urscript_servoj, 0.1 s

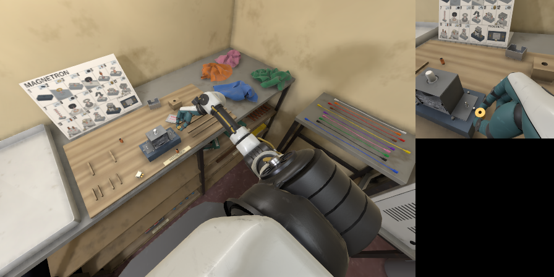R joints 17 31 88 69 -69 6, 523 -281 90, -5 64 -76, 100 8 0, 4, tips 16 32 124, 16 59 126, 7 44 64, -10 43 56, -22 41 51. Torso joints 442. Base. Head -41 53. Camera 48 -54 677, 45 -39 -80, -65 -76 0
servoj([0.3007, 0.5432, 1.5324, 1.1994, -1.1978, 0.1045])
rq_move(243)
set_thumb([0.016, 0.032, 0.124])
set_index([0.016, 0.059, 0.126])
set_middle([0.007, 0.044, 0.064])
set_ring([-0.010, 0.043, 0.056])
set_little([-0.022, 0.041, 0.051])
set_torso([0.442])
set_base([0.000, 0.000, 0.0000])
set_head([-0.7102, 0.9264])

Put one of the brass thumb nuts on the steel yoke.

servoj([0.3046, 0.4647, 1.5898, 1.0728, -1.1990, 0.2009])
rq_move(255)
set_thumb([0.017, 0.039, 0.122])
set_index([0.017, 0.051, 0.124])
set_middle([0.006, 0.044, 0.065])
set_little([-0.021, 0.041, 0.052])
set_head([-0.7091, 0.9260])
